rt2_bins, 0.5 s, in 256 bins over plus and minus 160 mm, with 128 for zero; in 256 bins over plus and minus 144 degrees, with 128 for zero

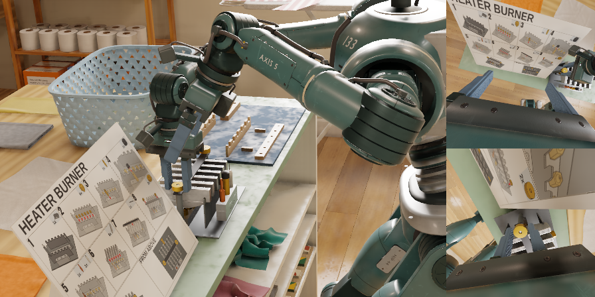R 469 104 112, -1 1 -100, 97 -22 -1, 32. L 386 336 313, 47 -3 -88, -7 -100 -1, 110. Base. Camera 88 1441 792, 19 -90 -40, -98 -18 -5

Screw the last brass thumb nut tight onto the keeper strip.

0 128 128 128 128 127 181 181 128 128 128 128 128 128 0 128 128 128
